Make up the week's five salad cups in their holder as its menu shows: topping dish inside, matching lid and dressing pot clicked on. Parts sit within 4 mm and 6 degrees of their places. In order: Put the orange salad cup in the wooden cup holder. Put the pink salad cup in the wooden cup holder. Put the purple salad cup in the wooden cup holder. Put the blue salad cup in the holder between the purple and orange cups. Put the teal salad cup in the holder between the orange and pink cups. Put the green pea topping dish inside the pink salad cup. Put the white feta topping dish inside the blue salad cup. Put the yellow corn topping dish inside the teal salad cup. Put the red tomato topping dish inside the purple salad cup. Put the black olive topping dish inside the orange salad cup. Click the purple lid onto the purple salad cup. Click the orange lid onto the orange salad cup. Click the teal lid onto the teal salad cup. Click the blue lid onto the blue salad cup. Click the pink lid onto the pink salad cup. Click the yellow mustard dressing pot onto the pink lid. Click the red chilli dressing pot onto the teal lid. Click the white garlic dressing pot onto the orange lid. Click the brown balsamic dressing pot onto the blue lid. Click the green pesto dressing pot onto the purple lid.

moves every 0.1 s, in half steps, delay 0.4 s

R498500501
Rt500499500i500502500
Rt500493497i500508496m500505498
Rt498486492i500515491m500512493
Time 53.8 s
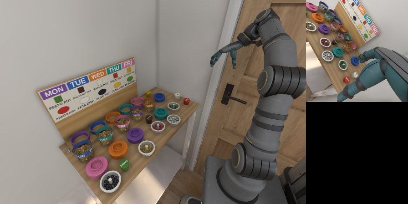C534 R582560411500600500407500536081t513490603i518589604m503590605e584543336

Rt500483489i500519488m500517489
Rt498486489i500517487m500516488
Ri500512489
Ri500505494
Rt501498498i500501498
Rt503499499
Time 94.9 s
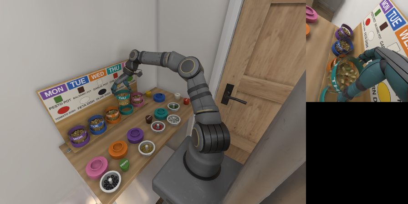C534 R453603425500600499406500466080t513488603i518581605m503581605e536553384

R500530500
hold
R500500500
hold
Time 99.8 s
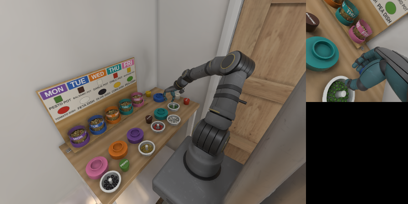C534 R526631443500600500413500549029t513517604i518558605m504559605e571545369

Rt500499500
R498500500
R498504500t500504500i500497500m500498500
R498520500t500505500i500495500m500496500
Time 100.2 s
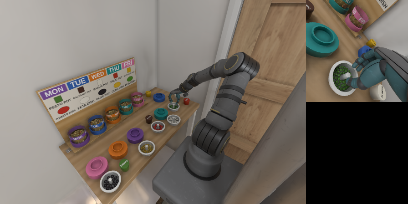C534 R533635443500600500418500558027t513519604i518559605m504559605e575546368

R496538501t500505500i500495500m500496500
R496540501t500505500i500495500m500496500
R498530500t500504500i500495500m500496500
R500516500t500504500i500494500m500496500
Rt500504500i500494500m500495500
Rt500504500i500494500m500495500
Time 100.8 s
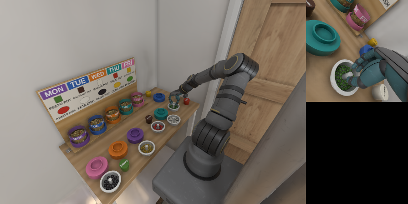C534 R533638443500600500418500558020t513523604i518555605m504556605e575547369

Rt500505500i500494500m500495500
Rt500501500i500497500m500499500
Rt500506498i499496498m500499499
Rt501511496i499493496m500497498
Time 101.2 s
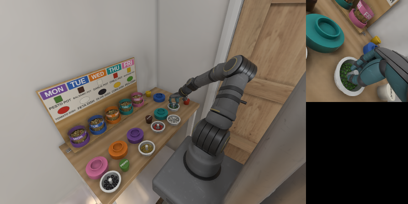C534 R533642443500600500418500558010t513528605i518549606m504551605e576549371

Rt501512495i499494496
Rt501509497i500496497m500497499
Rt501509497i500496498m500495498
hold
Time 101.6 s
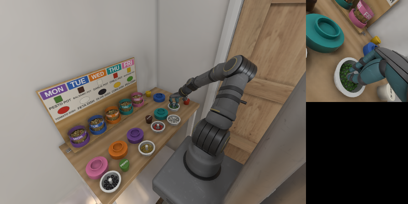C534 R533642443500600500418500558005t513528605i518544606m503549605e576549371

R496496499
R488480499500502500500
R475460502500506500500t500509497
R448442504500512500500
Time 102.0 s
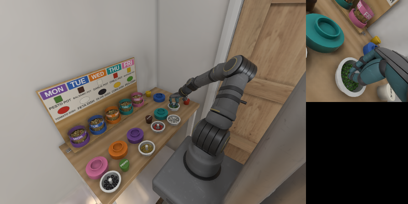C534 R533642443500600500418500558001t513532604i518541604m503550605e576549371

R422434506500518500500t500510497m501494498
R401434509500522500500i499496498
R392440513500524500500
R389444517500526500500i499495498
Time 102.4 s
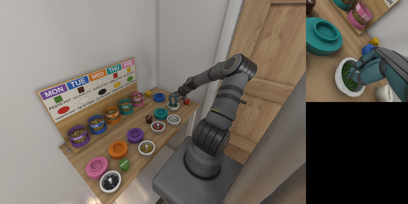C534 R531639443500600500419500559001t513532604i518541604m503550605e574547370

R390446521500526500500
R390446523500526500500t500510496m501493497
R389448525500524500500
R387452527502524500500t501511496
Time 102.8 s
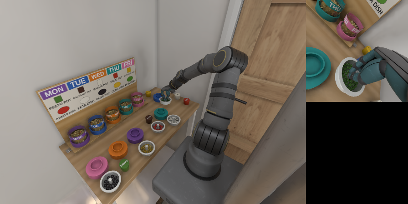C534 R513627445500600500428501570001t513532604i518541604m503551606e557538367

R386458528502524500500i499495498
R385470532502526500500
R392486532500524500500i499494498m500492497
R416508525502520500500
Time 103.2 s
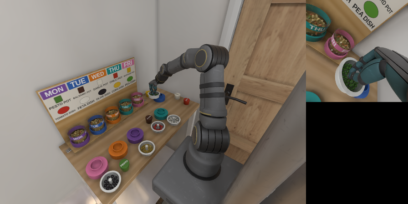C534 R496618449500600499439501579001t513532604i518541604m503551606e544537367

R445526516502514500500
R476524507502508500500t501512496
R491514502
hold
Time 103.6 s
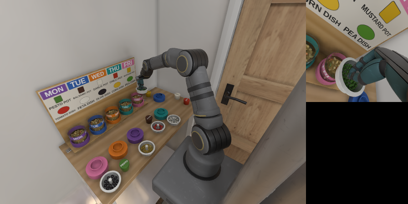C534 R476613455500600499452501588000t513532604i517540604m503551606e529542370

hold
hold
R499504498506502499500
R496510493513500497500
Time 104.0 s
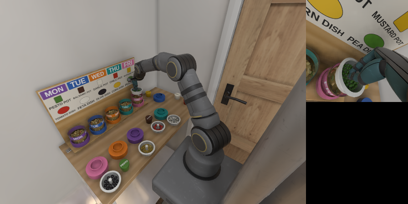C534 R468616457500600500458500591000t513532604i517540604m503550606e523546371

R496522493513500497500
R497532495
R500536500
R500532500
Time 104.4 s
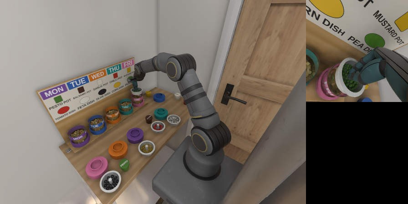C534 R468617456501600502458498591000t513532604i517540604m503551606e522545371

R500520500
hold
hold
Rt501509497i500496498m501494498
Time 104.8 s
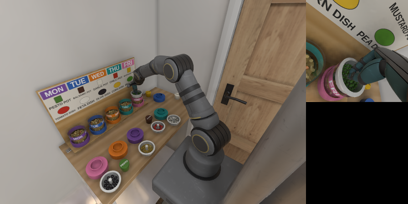C534 R468622456502600507458495591000t513532604i517540604m503551606e520546369

Rt500503499i500499499m500498499
R501498502t500499500i500501500m500501500
Rt500499500i500502500m500501500
R501496502t500498500i500502500m500502500
R500490500t500498500i500503500m500502500
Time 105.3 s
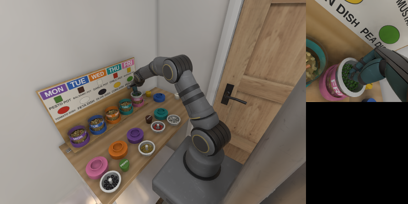C534 R468624456502600507458495591000t513532604i517540604m503551606e519546370

R500482500t500495500i500509501m500505499
R500466500t500489500i500519501m500509499
R505454497t500491500i500517501m500506499
R525462483500508502500i501510500
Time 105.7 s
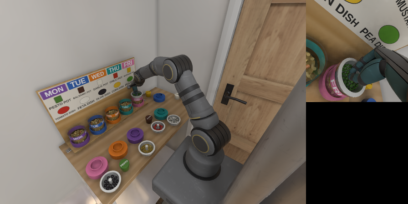C534 R468624456502600507458495591004t512530604i517541604m503553606e519546370

R548480464500518502500m501500500
R567502450498530501500
R577514444498538501500
R579520443498542501500
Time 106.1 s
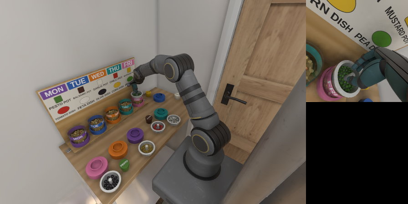C534 R468619456502600507458495591024t512522604i517557605m503560605e521545369

R580524441498544501500
R580524441498544501500i500500501
R580526441496546501500
R580526441496546501500
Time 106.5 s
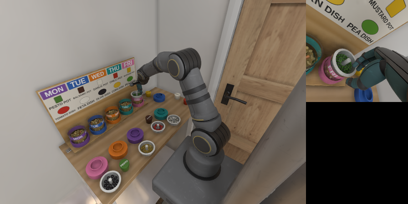C534 R478617448501600506473495596028t512520604i518560605m504560605e522538359

R579526443498544500500i500499500
R579526443498544500500
R579524443498544501500
R579524443498546501500
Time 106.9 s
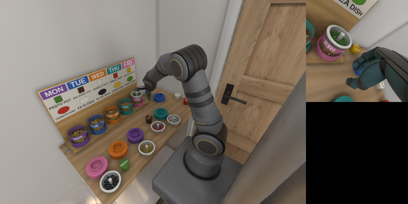C534 R493622437501600504500496600028t512519604i518560606m504560605e523534349

R580526441498544501500
R579528443498544501500
R577528444498544501500
R567530452498538501500
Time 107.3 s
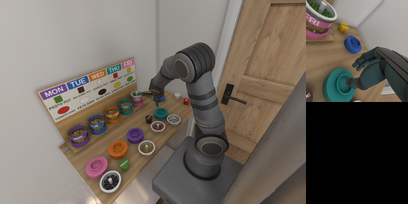C534 R507626426501600502527497596028t512519604i518560606m504560605e526531343

R550528463498532500500
R530520478498520500500
hold
hold
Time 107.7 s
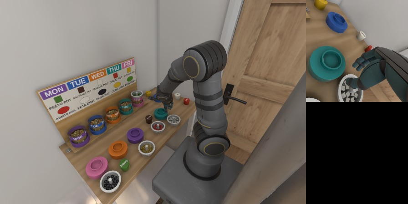C534 R523632414500600501556499583028t512519604i518559606m504560605e532529340

hold
hold
R500510502t501504500i500494500m500495500
R500530502
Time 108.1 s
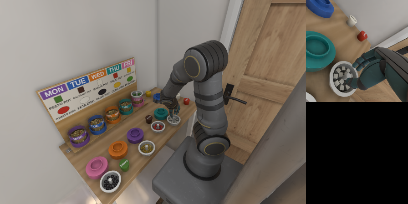C534 R528635410500600500565500576028t512519604i518559606m504560605e531529340

R500542502t500504500i500494500m500495500
R498536501t500504501i500494500m500495500
R500522502t500503500i500494500m500495500
Rt500504500i500493500m500495500
Rt500506500i500493500m500494500
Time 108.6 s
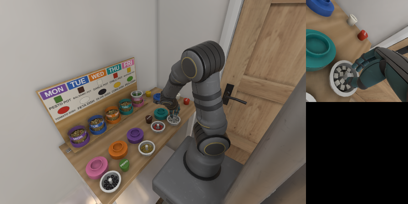C534 R528637411500600500565500576021t513522604i518555606m504557605e528530340

Ri500493499m500494500
R500500500t500500499i500496499m500494500
Rt500505498i499495498m500498499
Rt501511496i499493497m500498497
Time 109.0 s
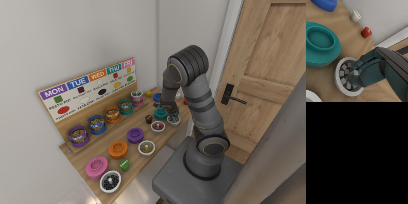C534 R528642411500600500565500576011t513526605i518549606m504551606e520533342

Rt501516495i499490496m500497497
hold
Rt501509498i499495498m500497499
hold
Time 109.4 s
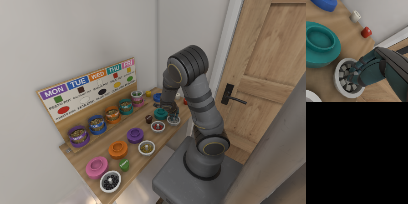C534 R528642411500600500565500576006t513526605i518544606m504547606e520533342

hold
R500486502t501509497i500495498m500495498
R500462502500498500500
R489432502500494500500
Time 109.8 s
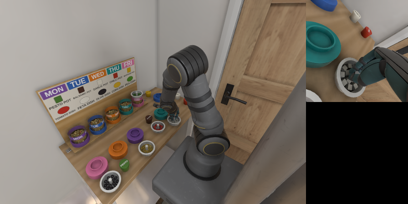C534 R528642410500600500565500576002t512530604i518540604m503549605e520533342

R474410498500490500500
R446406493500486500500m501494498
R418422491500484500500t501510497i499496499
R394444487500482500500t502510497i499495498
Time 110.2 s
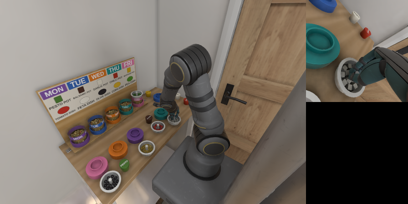C534 R528640411500600500564500576001t512530604i518539604m503549606e524531341

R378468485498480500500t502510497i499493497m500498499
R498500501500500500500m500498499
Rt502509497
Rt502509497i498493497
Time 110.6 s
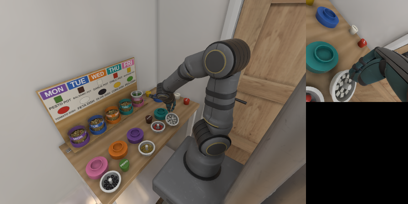C534 R520624410500600500558500581000t512533603i518540605m503544604e544527339

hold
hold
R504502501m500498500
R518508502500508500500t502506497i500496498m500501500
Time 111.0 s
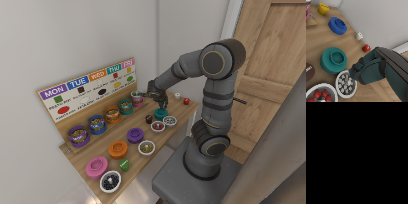C534 R513622409500600500555500583000t512535603i519540605m504543604e543527338

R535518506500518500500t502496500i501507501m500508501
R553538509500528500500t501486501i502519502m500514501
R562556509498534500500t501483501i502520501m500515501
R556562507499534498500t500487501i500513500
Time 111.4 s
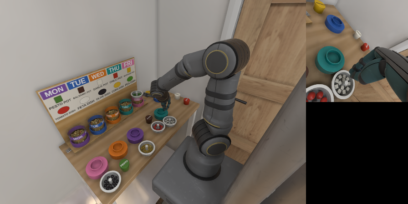C534 R515622409500600500556500583000t511535603i517540605m503542604e543527339

R542554506500528498500i499505499
R521534505500518500500t500498500
R510514502
Ri499500500
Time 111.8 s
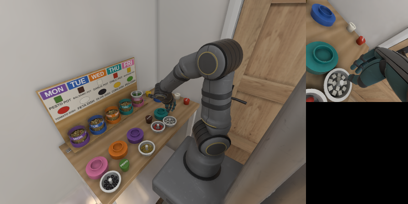C534 R523628410500600500567500574018t512525604i519555606m503555605e537528339

hold
hold
hold
hold
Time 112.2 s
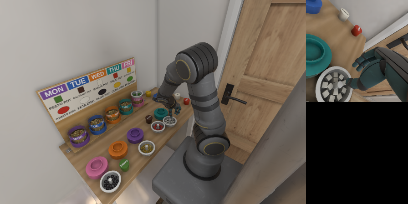C534 R528635411500600500577500564028t512519604i518560605m503560605e525531341

R498500501
hold
R498500501
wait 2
R492500498
R480500491
R470508487
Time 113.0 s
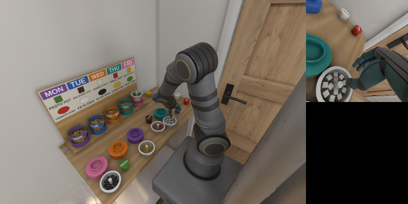C534 R528635411500600500577500564029t512519604i518560606m503560605e525531341

R466522486
R474532490
R483534494
R495526497
hold
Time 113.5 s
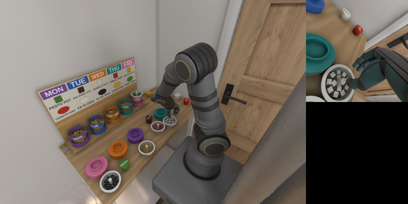C534 R525636409500600500577500564029t512519604i518560606m503560605e525531340

hold
hold
R500500502t500502501i500496500m500498501
Rt500504501i500494500m500496501
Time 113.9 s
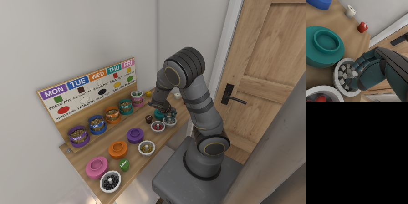C534 R522641408500600500577500564029t512519604i518560606m503560605e518534341

R500502502t500504500i500494500m500495500
Rt500506500i500494500m500494500
Rt500505500i500494500m500494500
R502502500t500505500i500494500m500494500
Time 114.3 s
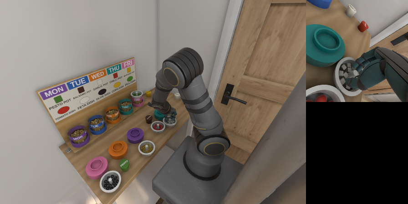C534 R522642408500600500577500564026t512519605i518558606m503559606e517534341

Rt500505500i500494500m500494500
Rt500505500i500493500m500494500
R500500502t500502500m500494500
Rt500505498i500496498m500498498
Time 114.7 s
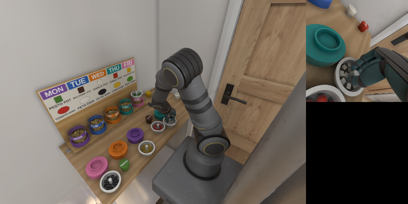C534 R522642408500600500577500564013t513525605i518550606m503552606e517534341

Rt501511496i499494496m500497497
Rt502516495i499492496m500496497
Rt501513496i499494496m500497498
Rt501510497i500495497
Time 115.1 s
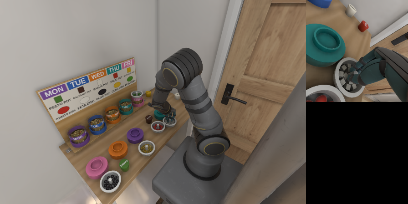C534 R522642408500600500577500564007t513527605i518545606m503547607e517534341

Rt501509497
hold
R500494500
R496474499500498500500
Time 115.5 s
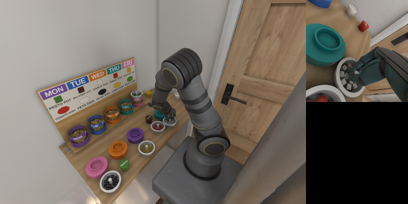C534 R522642408500600500577500564005t513529604i517545605m503548605e517535341

R491448496500496500500
R468424486500488500500
R444416476500482500500
R415430467500476500500t501510497
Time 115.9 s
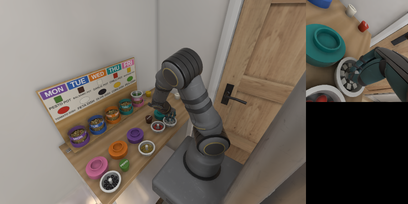C534 R522642408500600500577500564004t513529604i518544605m503548605e517534341

R396450463500474500500t501511496i499494498m501495498
R381468464500474500500t501512496i499493498
R376478466500474500500m501494498
R373482472500474500500t501510497
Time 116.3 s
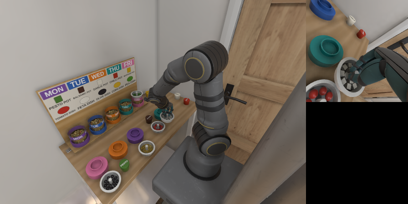C534 R515629405500600500571500570004t513530604i518544604m503548605e530529338

R372484476500474500500t501512496i499493497
R371484482498474500500
R372486484498474500500m500494497
R371486490500474502500
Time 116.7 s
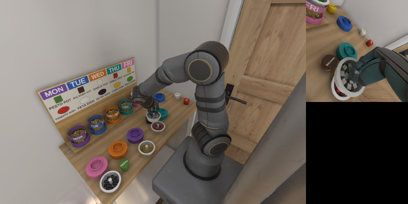C534 R494623398500600500559499581004t513530604i518544605m503548606e530529335

R372486492500474502500
R371484496500474502500
R372484500500474500500
R372486502500474502500
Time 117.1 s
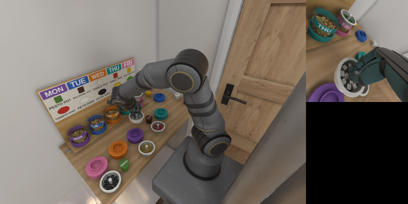C534 R471620394501600500545500589004t513530604i517544605m503548606e519533332

R371486504500474502500
R373488509500474502500
R378490512501476502500
R398498513501480502500
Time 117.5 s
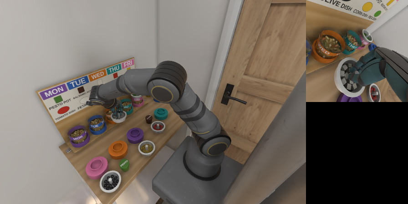C534 R447617393501600500530500595004t513530604i517544605m503548606e507540332

R423504511501484502500
R457504508
hold
Rt501511497i500494498
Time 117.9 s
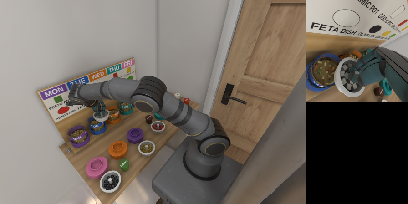C534 R424616394501600500515500599004t513530604i517544605m503548606e495552336

Rt501509497i500496498m501495497
Rm501495498
hold
R500506502
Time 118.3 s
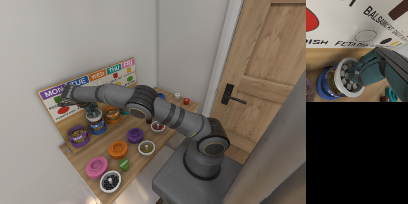C534 R416617395501600500509500600004t513530604i517544605m503548606e489561340

R500512502
R500522502
R502528500
R502532500
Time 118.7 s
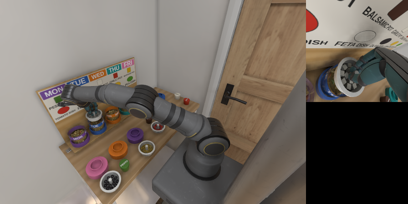C534 R416616395500600500509500600004t513530604i518544605m503548606e489561340

R502530500
R501518502
hold
hold
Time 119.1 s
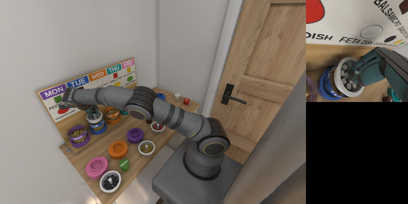C534 R416621395500600500509500600004t513530604i518544605m503548606e489562340

hold
hold
hold
hold
